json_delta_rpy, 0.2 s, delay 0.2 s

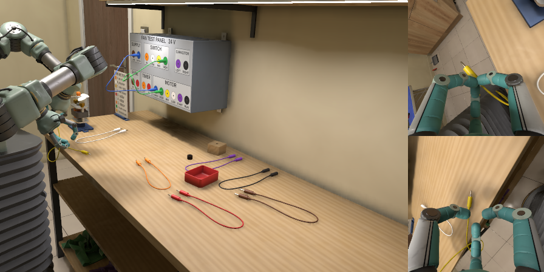R 388 -5 62, 56 -23 -80, -74 29 -61, 24, tips 0 -20 133, 17 10 133, -18 10 133. L 440 223 105, -10 64 -76, 93 -20 -29, 0, tips 0 10 133, 4 -2 130, -8 -6 133. Base. Camera -331 -1164 533, 77 56 -31, 60 -80 5

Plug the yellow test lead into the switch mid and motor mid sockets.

{}
